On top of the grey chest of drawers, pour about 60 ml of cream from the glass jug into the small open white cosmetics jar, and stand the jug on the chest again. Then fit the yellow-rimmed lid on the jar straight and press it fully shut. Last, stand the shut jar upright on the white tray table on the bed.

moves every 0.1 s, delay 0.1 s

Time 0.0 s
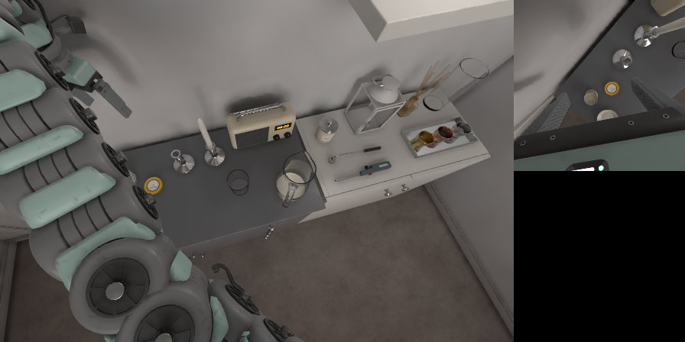C569 R399622343502600503594500466110e428552296

hold
B498496500
B492487500
B484475499
B477464499
B473455499
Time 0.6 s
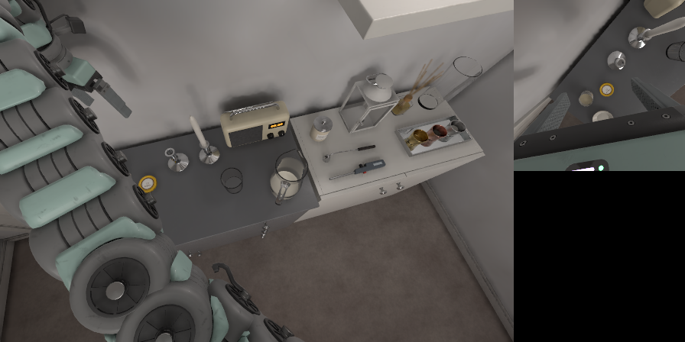C569 R399622343502600503594499466110e426552296

B470450499
B469449499
B471453500
B475459500
B480468499
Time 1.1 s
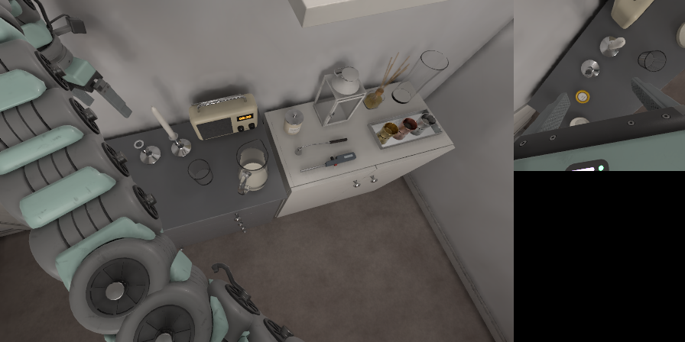C569 R399623343502600503594499466110e425552296

B487480499
B495493500
hold
hold
hold
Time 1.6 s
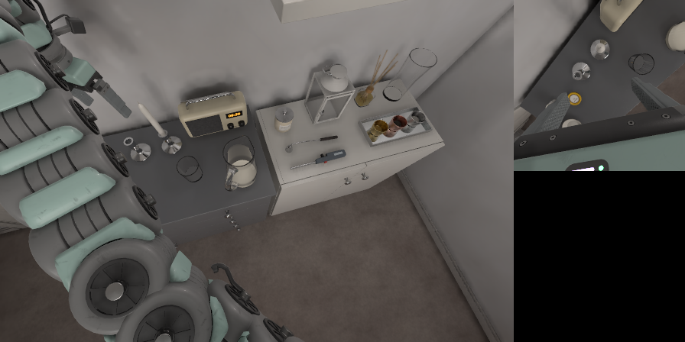C569 R399623343502600503594499466110e428552296

hold
hold
R494499502502501502500
R487498505504502504500
R478497508507504507500
R473494514510506510500
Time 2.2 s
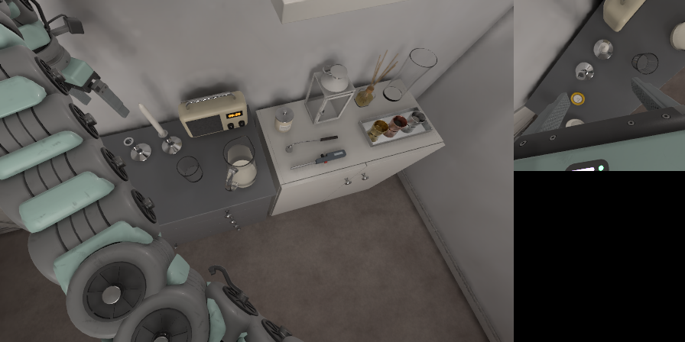C569 R397622344499600505594503465110e427553295

R472494515512507511500e491520482
R478493518514508510500
R485494517515509509500
R493494518516509508500
R498493518516509507500e498522474
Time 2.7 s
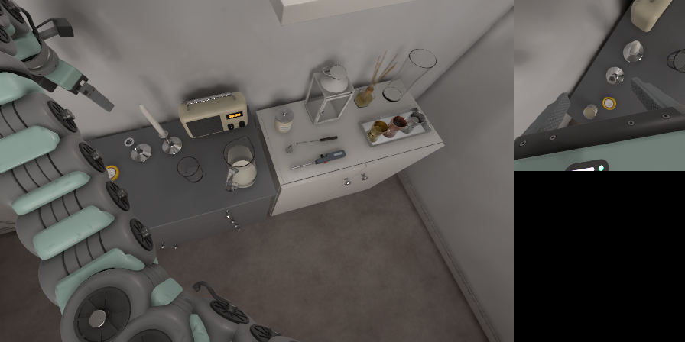C569 R385620352484595528586527456110e424566287

R502492518517508506500e500519472
R506491515517508505500e508531480
R513491517518508504500e515542490
R512491514518507504500e521544494
R514490513519506504500e527545500
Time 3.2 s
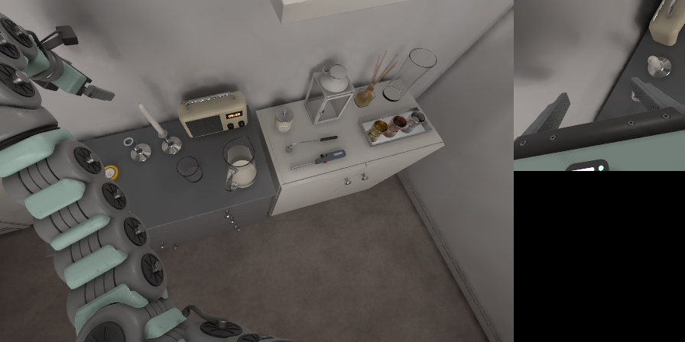C569 R387615361482581556575548455110e426580278

R516490511519506504500e532545505
R518492510519505504500e536544508
R519494508519504504500e537541507
R522495506519503503500e539540505
R524496505519502504500
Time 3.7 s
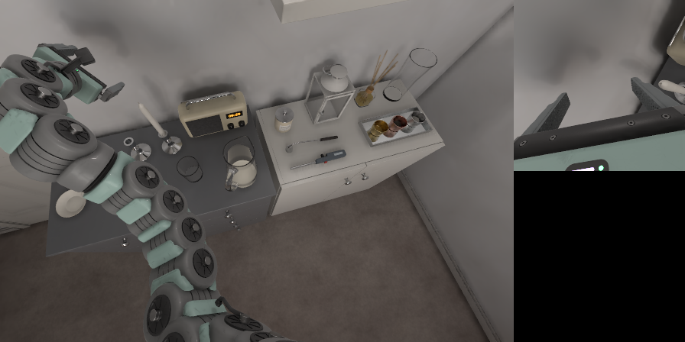C569 R396610366484556581567567467110e442602279

R527497504519501504500
R530499503518500505500
R532501502518499505500
R537502500518498505500e557539496
R541501499518496506500e560540494
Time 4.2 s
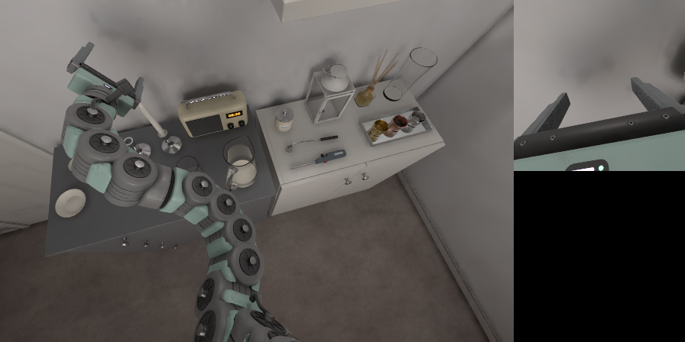C569 R410608367483525595561578491110e466619280

R546500499518495506500
R548498497518494506500
R552495495518494505500
R552490492518493504500
R552486490517492503500
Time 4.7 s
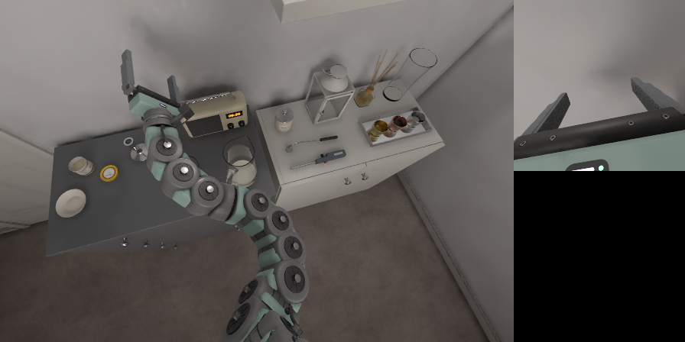C569 R433608365474491596553582522110e499637274

R551485489517491501500
R547483486518491498500
R542484484518491495500
R538486483516492493500
R534488483515492491500
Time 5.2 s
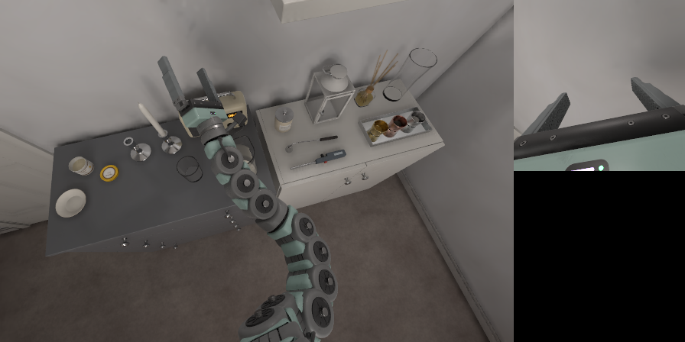C569 R457600357459465584548570553110e526648261

R530493482514492489500
R528498482513492487500
R526503483511492485500
R524507483510492484500
R524510484509492484500
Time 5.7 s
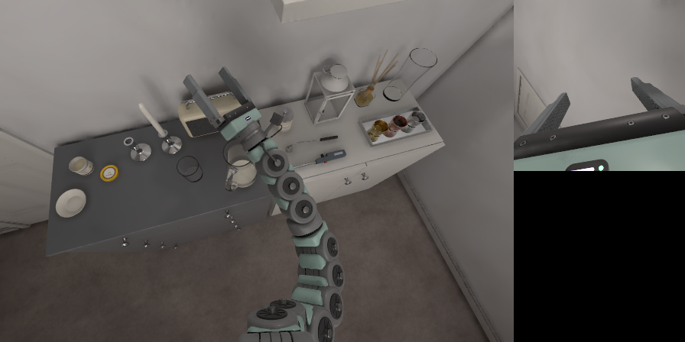C569 R472598347440459568551546573110e540652252

R524514484507493483500
R525518485505493482500
R526521484504493482500
R527522484503493482500
R529524483502493482500
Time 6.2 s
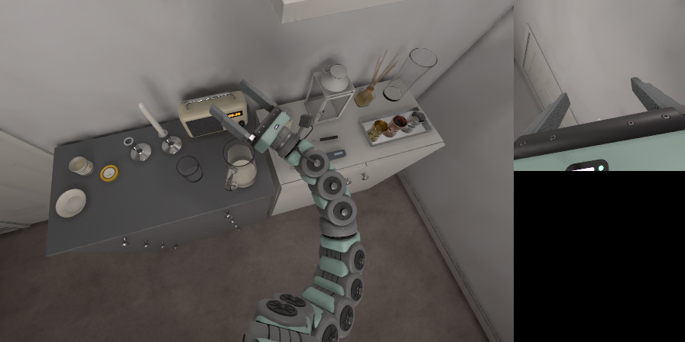C569 R483606337421473555551522583110e555648247

R533526483501494482500
R536527482500494482500
R538527479499493481500
R540526477498493481500e526480493
R543526475497493482500e524486493
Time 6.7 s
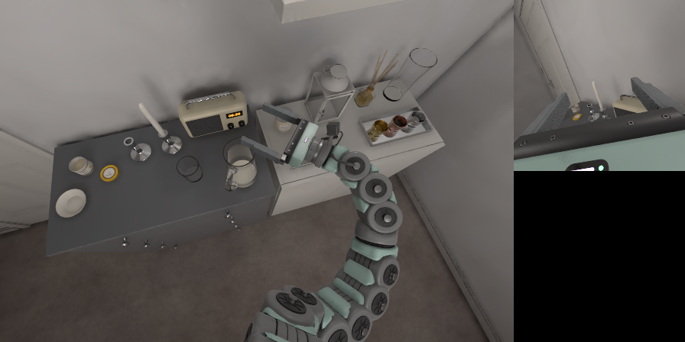C569 R499620327411501546545505589110e568639241

R543525473496493482500e522488496
R540520474496494484500
R535516476496495487500
R526511482497496491500
R517506490498497494500
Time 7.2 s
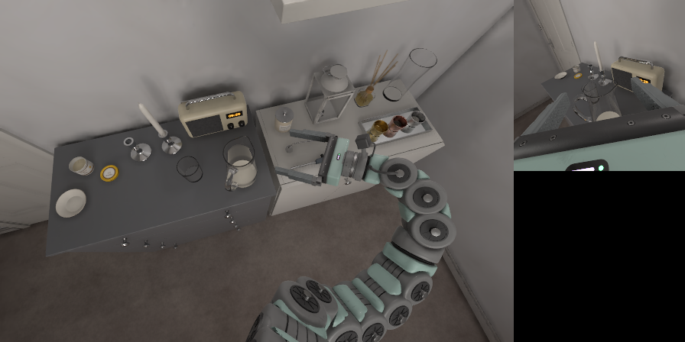C569 R519632313411529536537500593110e579632236

R508502495
R503500499
hold
hold
hold
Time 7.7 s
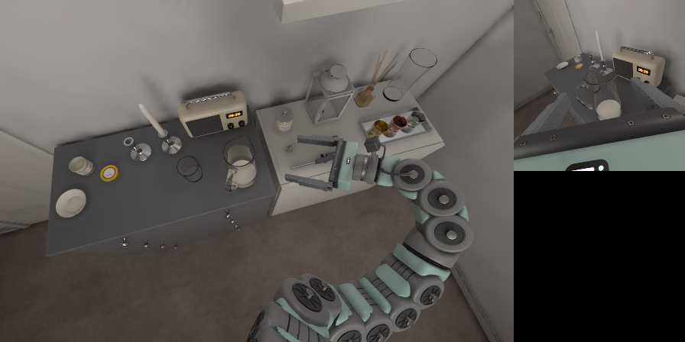C569 R524634310412534533535500594110e581630236

R500504500e500504500
R500511500e500510500
R500518500e501517500
R500523500e500523500
R500527500e499526500
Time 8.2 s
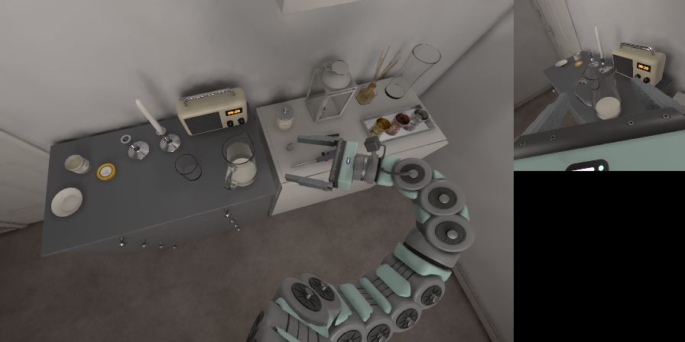C569 R524634310412534533535500594110e581628236

R500529500e499526499
R500525500e500524500
R500522500e500523501
R500523500e500523500
R500524500e500524500
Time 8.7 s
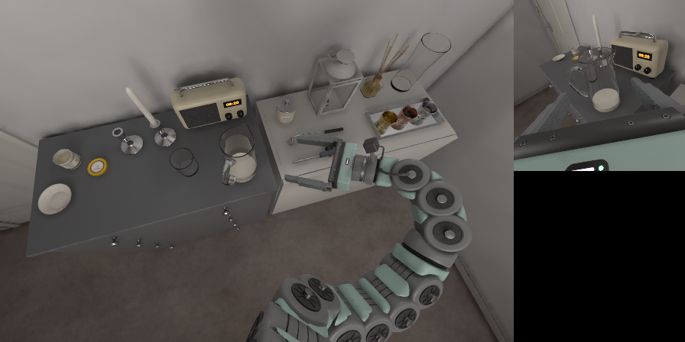C569 R524635310412534533535500594110e581629236

R500523500e500523501
R500520500e501521501
R500515500e501518501
R500508500
hold
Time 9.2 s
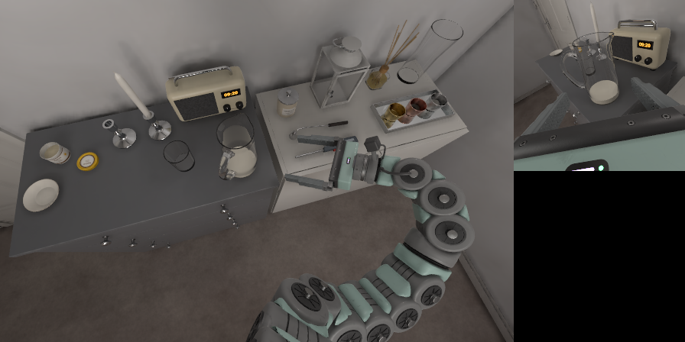C569 R524633310412534533535500594110e581628236

hold
hold
hold
R499501501
R489500504501500503500
R477500508502499506500
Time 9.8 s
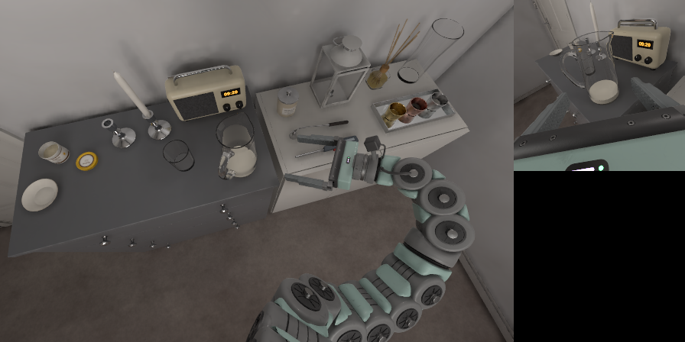C569 R523633310412534533535500594110e581629236

R462501513502499508500
R453501516503499509500
R449503516503499508500
R453504516502499506500
R465504513501500503500
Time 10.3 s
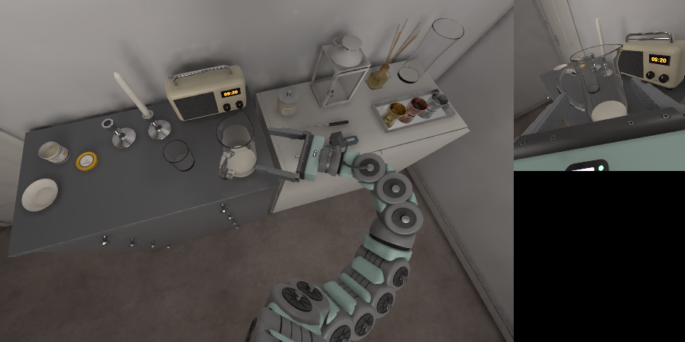C569 R501634318407519531532501595110e572639242

R478503508
R490502503
hold
hold
R500501500
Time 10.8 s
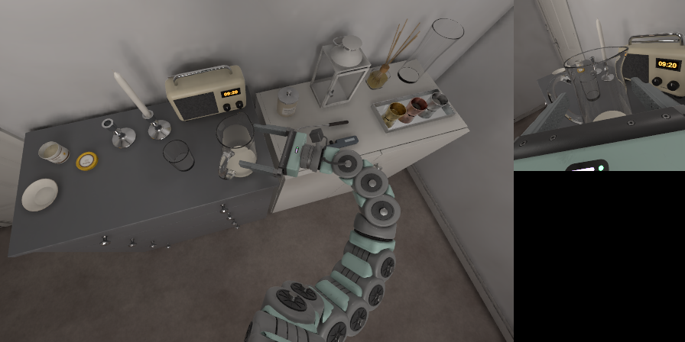C569 R493635321407518532532500595110e567641246

R499501501
R494501502
R488502503
R481503506500501500500
R477504508
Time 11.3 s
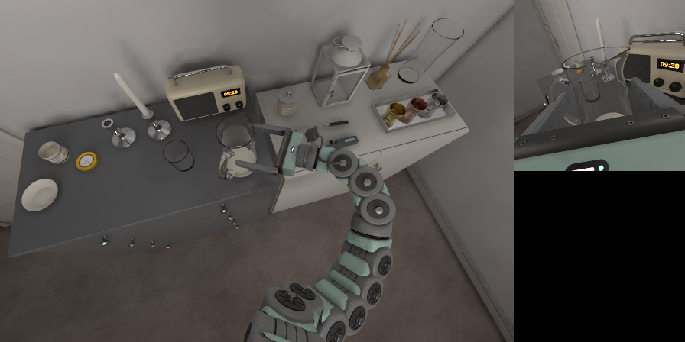C569 R490636322407518532532500595110e565642247

R477505508
R480504507500501500500
R486503505
R491502504
hold
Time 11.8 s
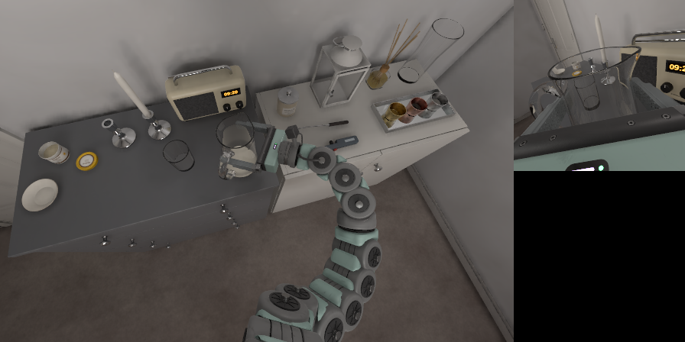C569 R480638325407518533533500594110e560643250

hold
R500500500500501500475
R500500500
hold
hold
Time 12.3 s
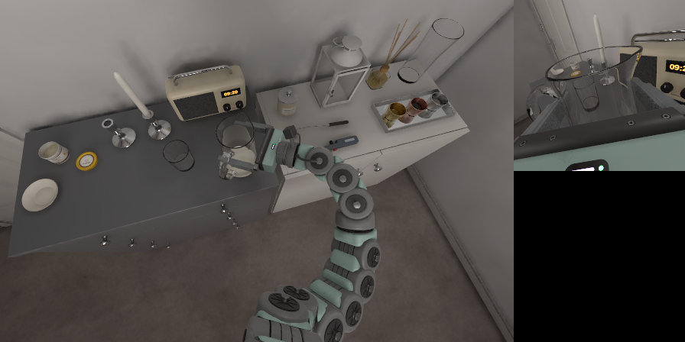C569 R479638326408518534534500594110e560643250

hold
hold
hold
hold
R500495499
R500489499
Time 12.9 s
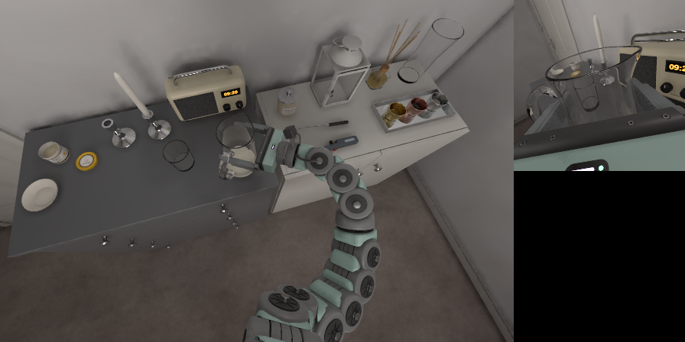C569 R479638326408518534534500594104e560643250

R500478500e503491507
R499468502e505484509
R499456501e508477511
R498450501500499501500e509471513
R491448500499498501500e506468519
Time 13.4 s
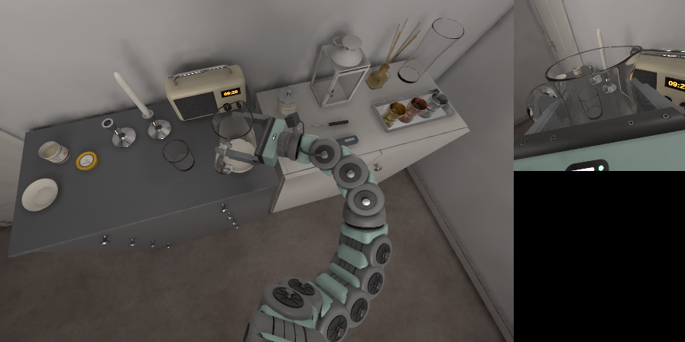C569 R479623325408519534534501594104e562635253

R480452499497496502500e499474525
R466463497495494502500e487483534
R455475496494492502500
R448487495493491502500
R447495494491491501500
